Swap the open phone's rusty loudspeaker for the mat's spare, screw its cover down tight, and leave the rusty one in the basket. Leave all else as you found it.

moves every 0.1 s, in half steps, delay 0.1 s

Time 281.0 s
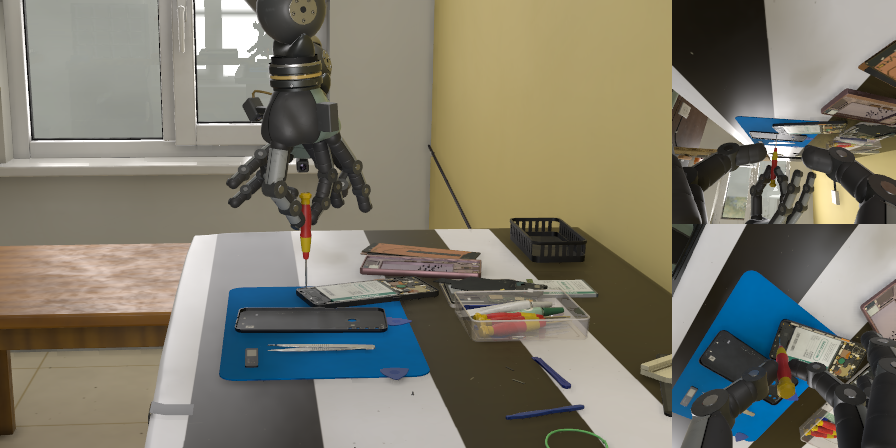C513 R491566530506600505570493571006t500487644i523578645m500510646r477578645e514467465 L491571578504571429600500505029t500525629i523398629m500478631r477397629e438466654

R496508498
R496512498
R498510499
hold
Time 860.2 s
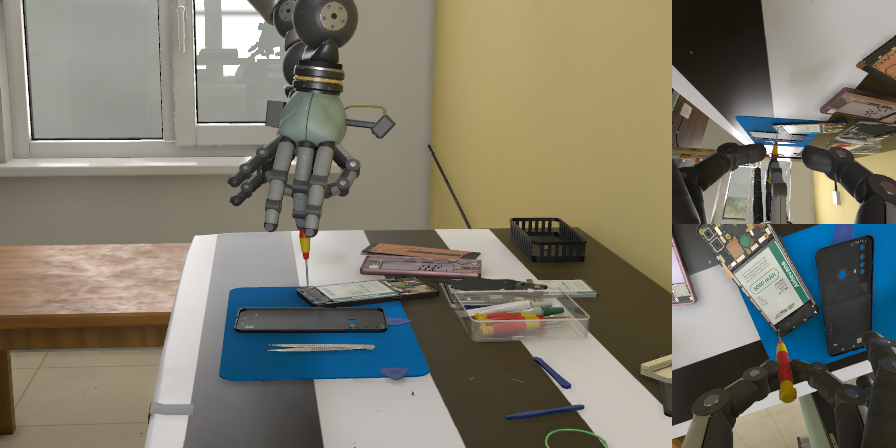C513 R490568537488599492473489404005t500488644i523578645m500511646r477578645e510464479 L492571579503571429600500504029t500524629i523398629m500477631r477397629e438466653

R499504497503616499500
R499504497502618501500
R500504496500620500500
R500504496500620500500
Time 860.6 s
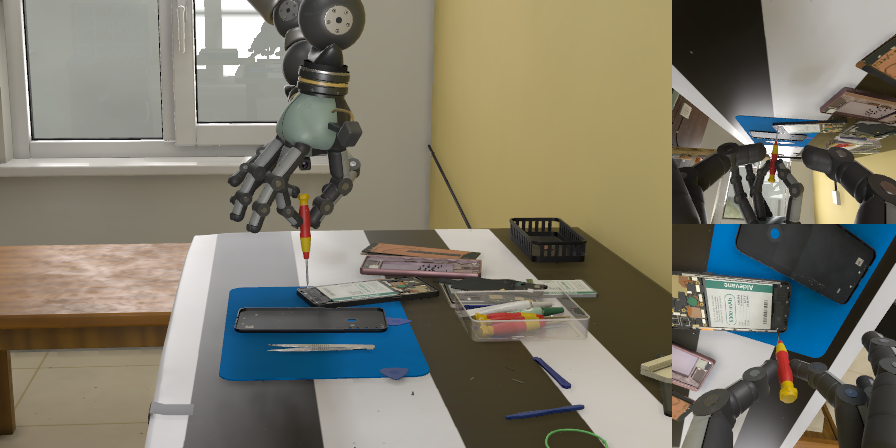C513 R491568538487599505409490459005t500488644i523578645m500511646r477578645e512470468 L492571579503571429600500504029t500524629i523398629m500477631r477397629e438466653

R498504495501618498500
R497504497501618498500e495536472
R497504497500618500500
R497504497500618500500
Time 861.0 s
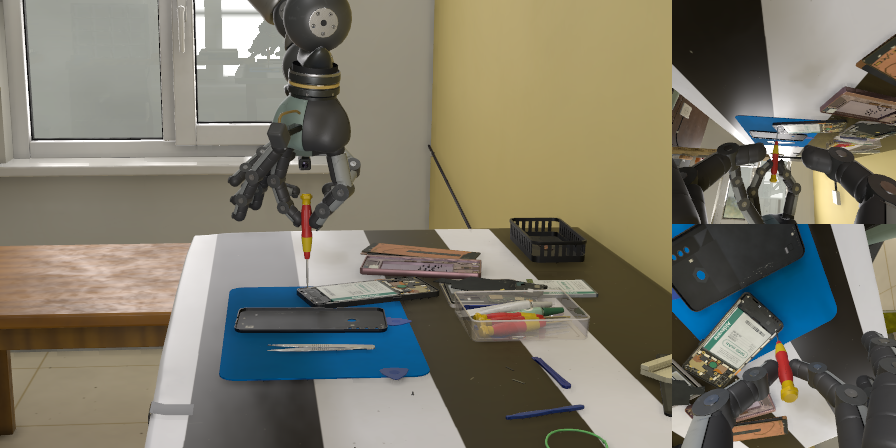C513 R491568537495599513411490544005t500488644i523578645m500511646r477578645e512478460 L492571578503571429600500504029t500524629i523398629m500477631r477397629e438466653

R497504497501618498500
R497504497503612499500e494514515
R495504496503606499500e500490526
R495504496501604498500e504466541
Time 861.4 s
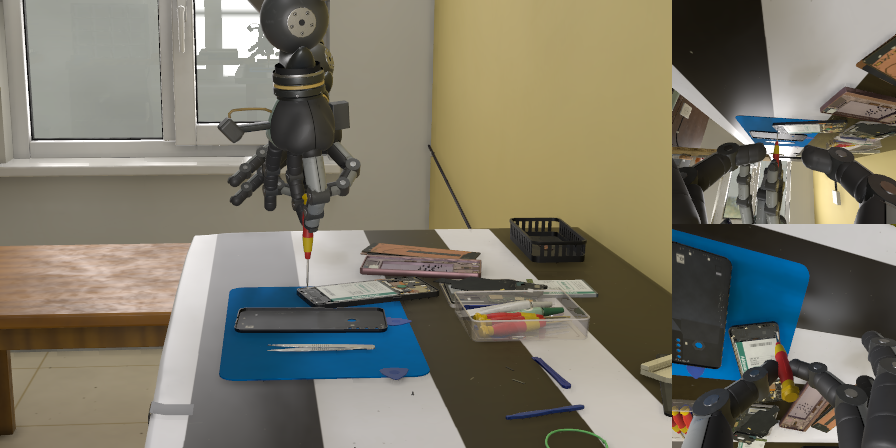C513 R491568537507599513474489596005t500488644i523578645m500511646r477578645e510483460 L492571579503571429600500504029t500524629i523398629m500477631r477397629e438466653

R497504497500602500500e503456549
R499500497500582500500e502458542
R499496497500544500500
R499492497500492500500
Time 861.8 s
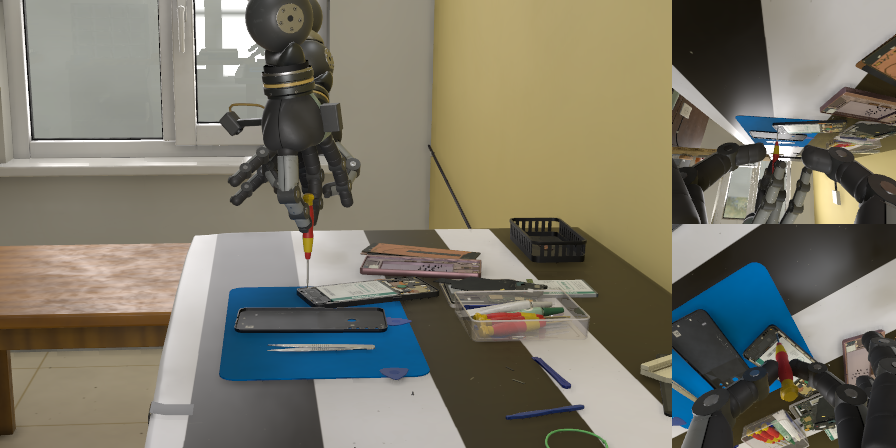C513 R491568537513599506537490592005t500488644i523578645m500511646r477578645e511475469 L492571579503571429600500504029t500524629i523398629m500477631r477397629e438466653

R499490497500434500500
R499492497500398500500e513468471
R499496497500386500500
R500496500499382502500
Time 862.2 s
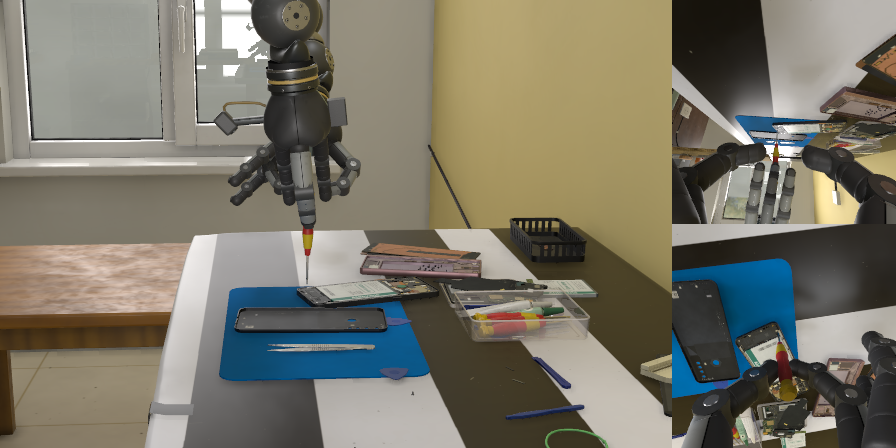C513 R491566537508599511486490598006t500488644i523578645m500511646r477578645e512471466 L492571578503571429600500504029t500524629i523398629m500477631r477397629e438466653

R499498502499384502500
R499498502499382502500e504468495
R498500499499382502500
R498498499500384500500e499462523
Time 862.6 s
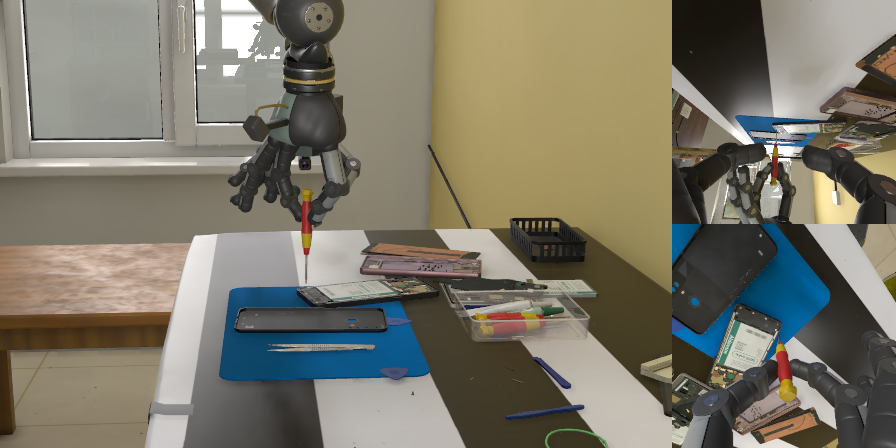C513 R491566537496599513415490552006t500488644i523578645m500511646r477578645e514465463 L492571579503571429600500504029t500524629i523398629m500477631r477397629e438466653

R498498499502384501500
R498498499499384502500
R498498499499382502500e485458556
R497498501500384500500
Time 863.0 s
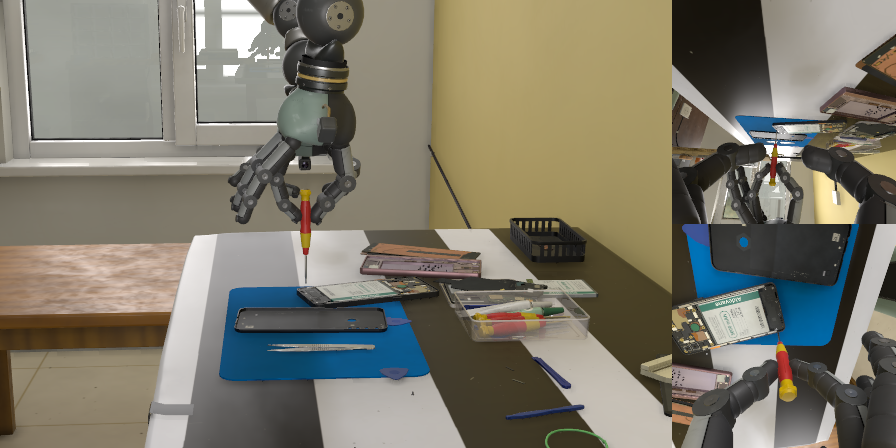C513 R491566537486599505406489468006t500488644i523578645m500511646r477578645e513457470 L492571579503571429600500504029t500524629i523398629m500477631r477397629e438466653

R498498499500384500500e481476555
R496498498500384500500e489506537
R497498497500384500500e488518532
R497498497499384502500e488516532
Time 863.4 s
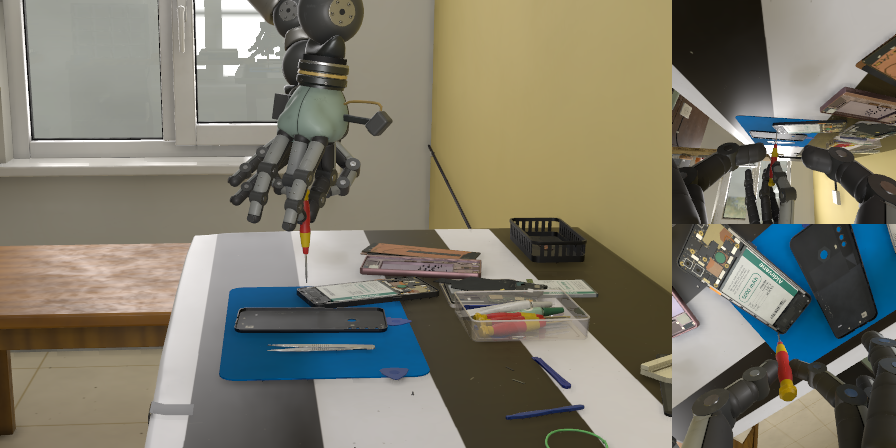C513 R490566537488599492475490404006t500488644i523578645m500511646r477578645e509453482 L492571579503571429600500504029t500524629i523398629m500477631r477397629e438466653

R496498498499384502500e487514531
R497498497500384500500e485502530
R497498497500382500500e486498527
R498498495498384499500e492500518
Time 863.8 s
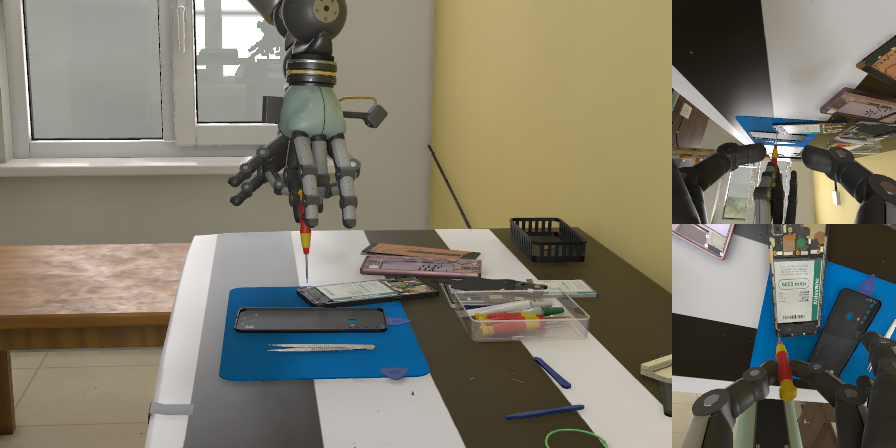C513 R490566537496599486549490414006t500488644i523578645m500511646r477578645e507454486 L492571579503571429600500504029t500524629i523398629m500477631r477397629e438466653

R497500497498384499500e495498513
R499498497500384500500e499498502
R497498497499382502500e502502494
R497498497497406501500
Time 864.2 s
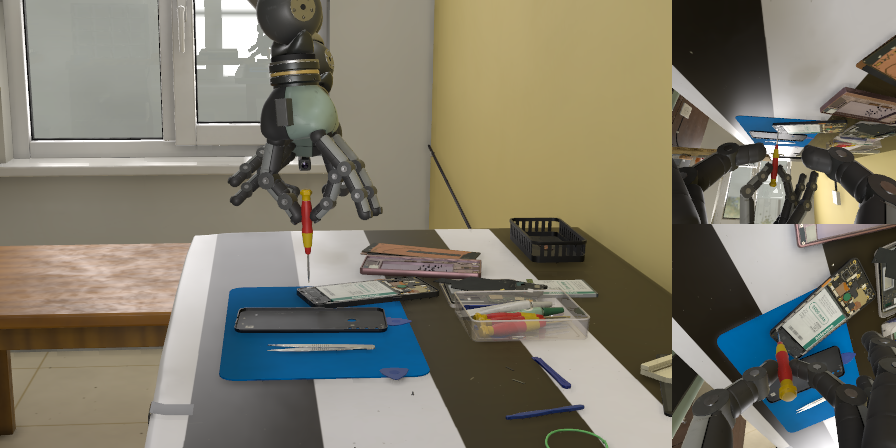C513 R491566537509599488598489483006t500488644i523578645m500511646r477578645e506453489 L492571579503571429600500504029t500524629i523398629m500477631r477397629e438466653

R499498497500452500500
hold
hold
R497506497
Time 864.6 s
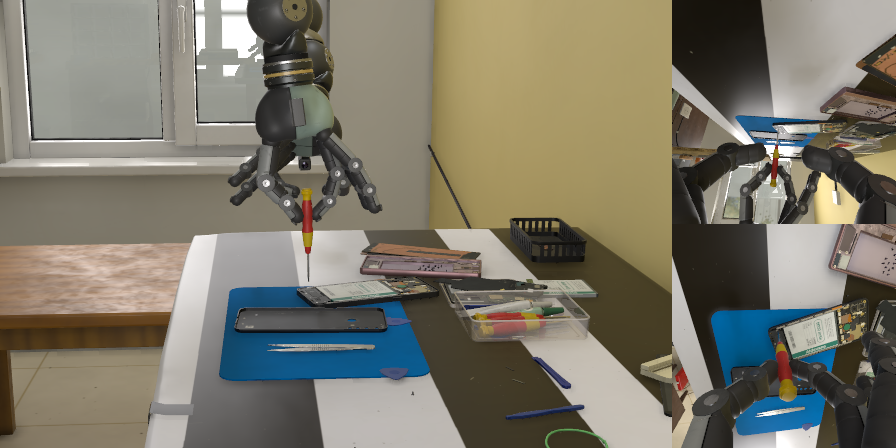C513 R491566536512599492598489515006t500488644i523578645m500511646r477578645e506452488 L492571579503571429600500504029t500524629i523398629m500477631r477397629e438466653

R496510494500500500500
R497510497
R499508497
hold
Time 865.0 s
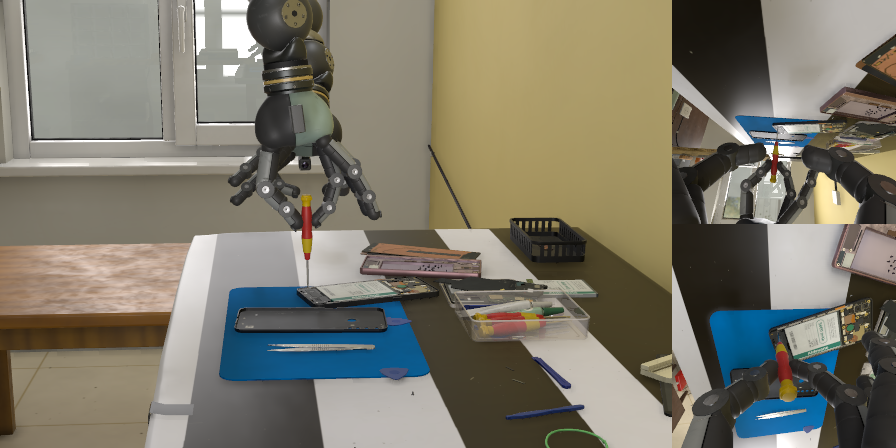C513 R491568536512599492598489515005t500488644i523578645m500511646r477578645e506453488 L492571579503571429600500504029t500524629i523398629m500477631r477397629e438466653

R497504497
hold
hold
R498504499500540500500
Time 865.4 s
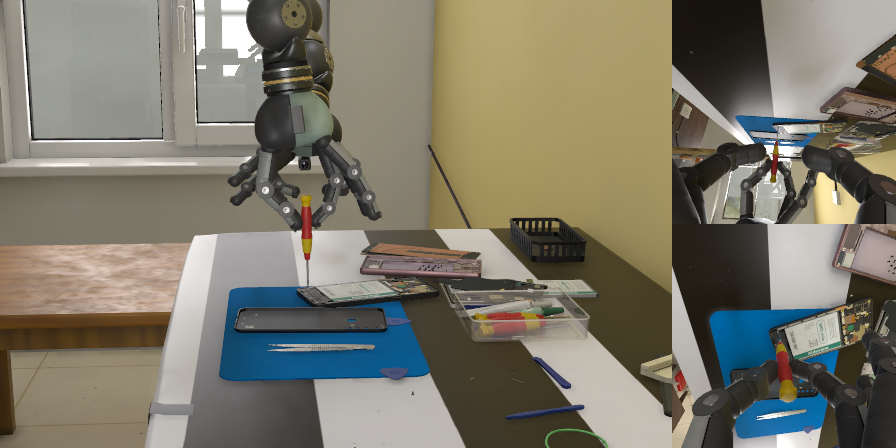C513 R490568536512599492598489515005t500488644i523578645m500511646r477578645e506453488 L492571579503571429600500504029t500524629i523398629m500477631r477397629e438466653

R496504500500580500500
R496504500500594500500
R497504501501596498500
R497504501501596498500
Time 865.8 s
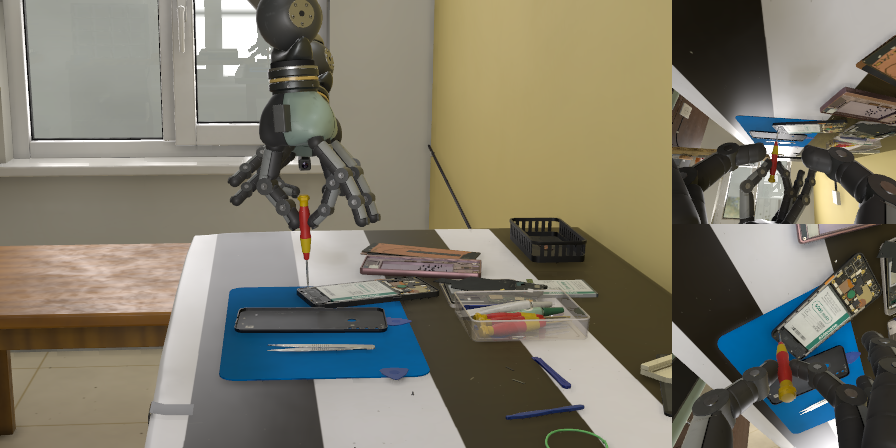C513 R490568536506599486592489461005t500488644i523578645m500511645r477578645e506458488 L492571579503571429600500504029t500524629i523398629m500477631r477397629e438466653

R498504499503596499500e505516489
R498504499502598501500
R500502500500592500500e505504489
R498498499500556500500
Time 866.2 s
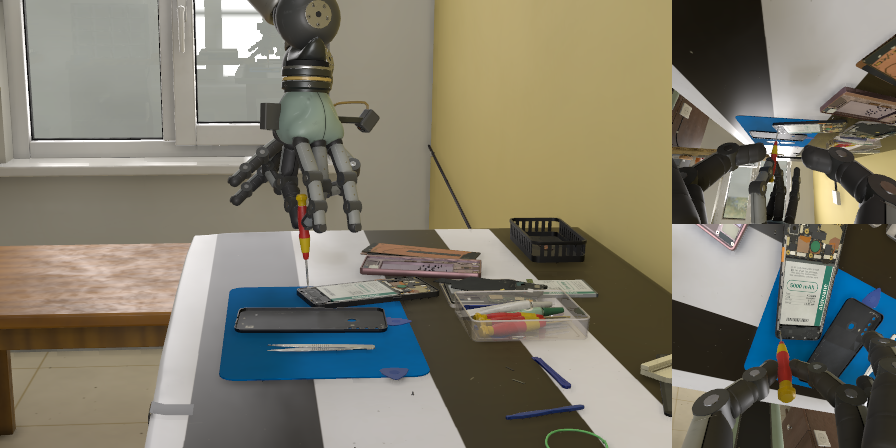C513 R490568537495599486544489411005t500488644i523578645m500511645r477578645e508462485 L492571579503571429600500504029t500524629i523398629m500477631r477397629e438466653

R499492497500514500500
R497490497500464500500e496478515
R497490497500424500500e491466527
R497494497499408502500e490474524
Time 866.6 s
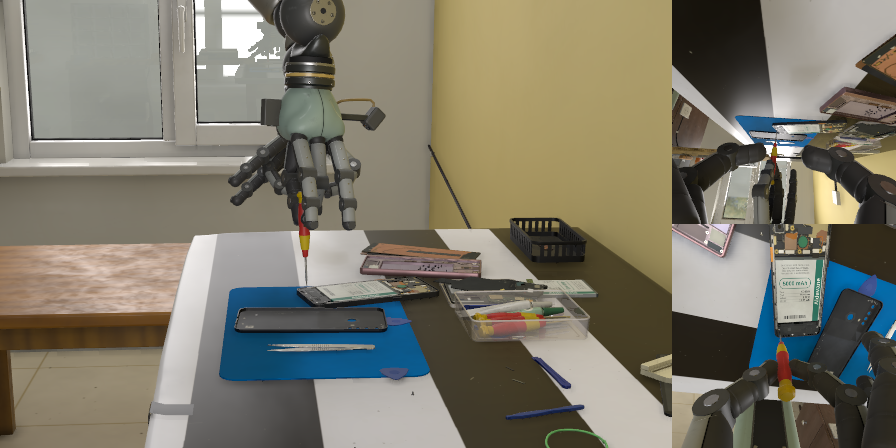C513 R490567537496599486548489413006t500487644i523578645m500511645r477578645e508459485 L492571579503571429600500504029t500524629i523398629m500477631r477397629e438466653

R500498496499406502500
R500498496499404502500e490476518
R500498496499404502500e498492504
R499498497499404502500
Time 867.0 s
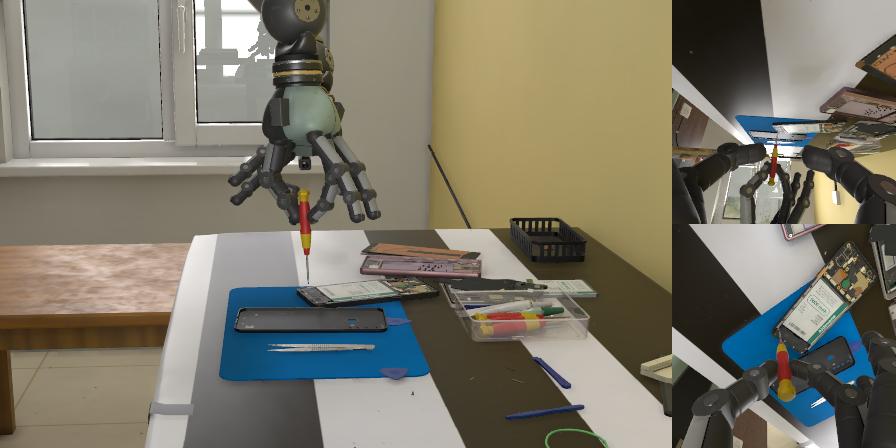C513 R490566537506599486594490467006t500487644i523578645m500511645r477578645e506453489 L492571579503571429600500504029t500524629i523398629m500477631r477397629e438466653

R500498496500412500500e501488498
R500498496498444499500 Le503500499
R499500497500480500500
hold
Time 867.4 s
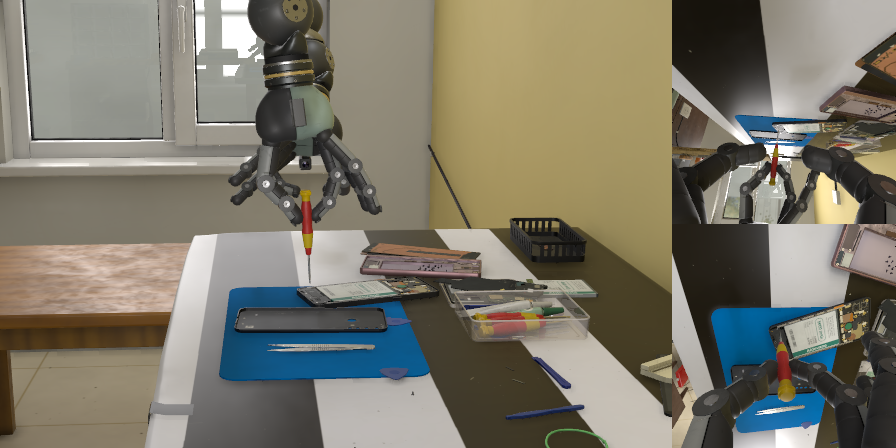C513 R490567536512599491598490517006t500487644i523578645m500511645r477578645e506452489 L492571578503571429600500504029t500524629i523398629m500477631r477397629e438466653

R498496499500500500500
R500498500500502500500
R508496506500512500500
R521494511499524502500
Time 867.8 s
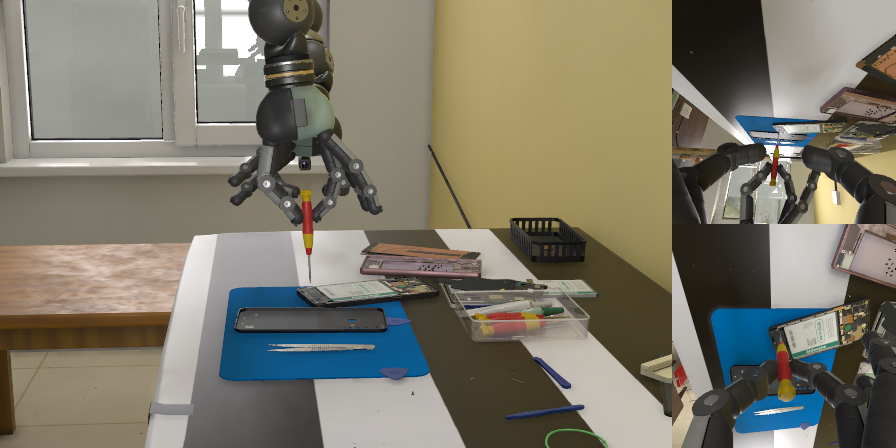C513 R491566537512599491598490516006t500487644i523578645m500511645r477578645e506451489 L492571579503571429600500504029t500524629i523398629m500477631r477397629e438466653

R532496518499530502500
R537498520502530501500
R543496523502530501500
R546496524500530500500t500519491m500471483
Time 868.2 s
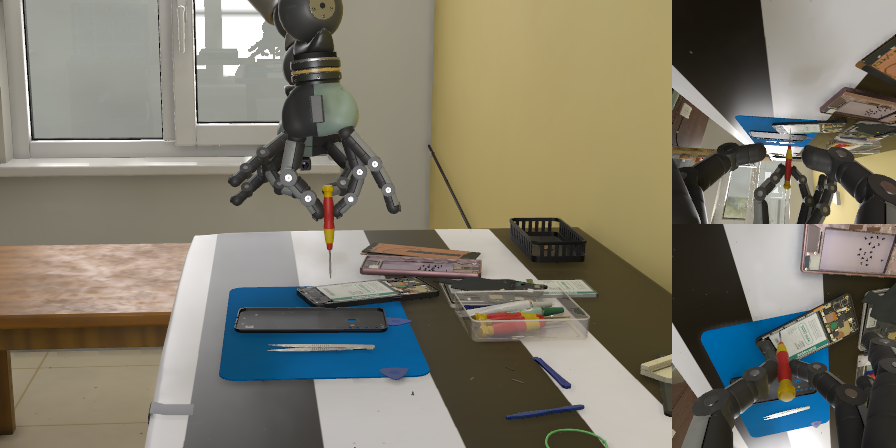C513 R498566541508599488599491494006t500487644i523578645m500511645r477578645e505453489 L492571579503571429600500504029t500524629i523398629m500477631r477397629e438466653

R547498527500528500500
R547500527502528501500
R546502524502530501500e492528518
R541502522502530501500e493548512
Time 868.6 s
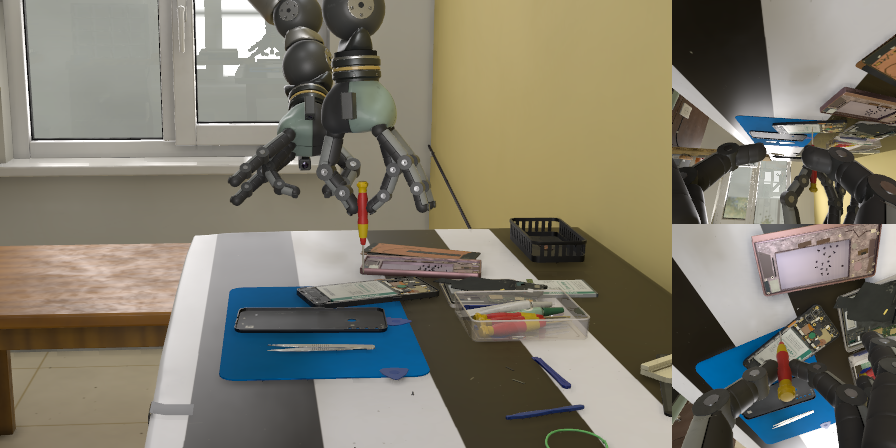C513 R509566547504599487596493473006t500487644i523578645m500511645r477578645e504456492 L492571579503571429600500504029t500524629i523398629m500477631r477397629e438466653

R533502519502530501500e492564508
R525504513502526501500e491564507
R514502504500516500500e491542507
hold
